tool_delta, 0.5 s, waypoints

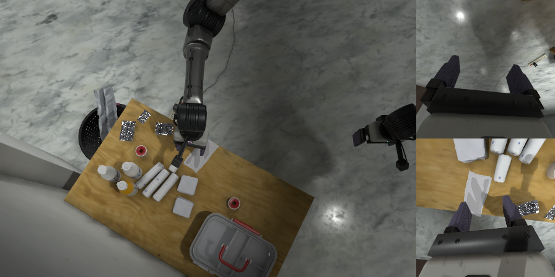R -59 977 235, -7 97 -22, -98 -2 20, 63. L 501 964 254, 0 100 0, -100 0 -2, 94. Base. Camera 1054, -1 97 26, 100 1 0

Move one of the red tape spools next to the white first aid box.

R513659520494525524500 L500500500 B500500500
